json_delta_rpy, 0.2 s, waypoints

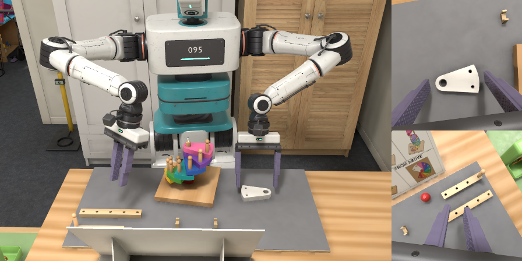R 529 -255 966, 21 -24 -95, -70 -71 3, 27. L 463 168 860, 33 -4 -94, -12 -99 0, 108. Base. Camera 1426 -102 1681, -84 7 -53, 9 100 -1

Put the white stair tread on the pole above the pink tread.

{"right": {"position": {"x": 17.7, "y": -55.2, "z": -21.1}, "rotation": {"roll": -0.2, "pitch": -1.1, "yaw": -0.5}}, "left": {"position": {"x": 0.1, "y": 0.1, "z": -0.2}, "rotation": {"roll": 0.1, "pitch": 0.0, "yaw": 0.0}}, "base": {"forward": 0.1, "left": 0.0, "turn_left": 0.0}}
